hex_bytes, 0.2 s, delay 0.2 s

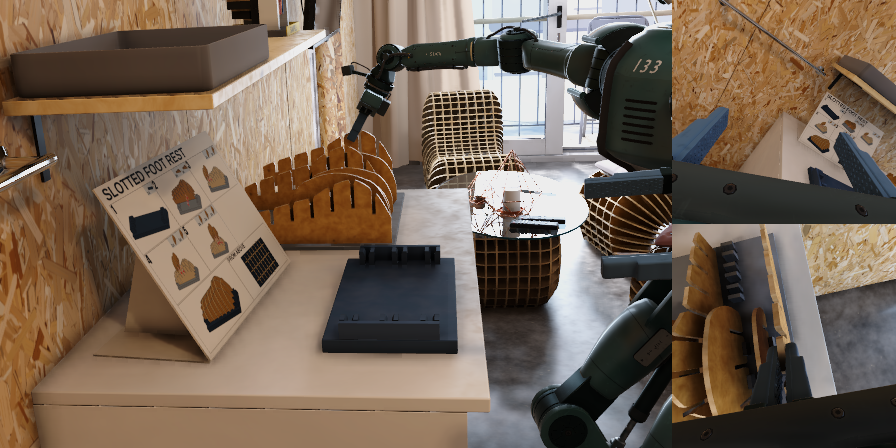R 20 390 1936, -48 87 6, 11 -1 99, 6. L 245 248 738, -98 7 16, 13 -35 93, 110. Base. Camera 546, -2 30 95, 100 5 0

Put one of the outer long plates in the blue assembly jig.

8098007ED800800800FFF800800800800800800000800800800
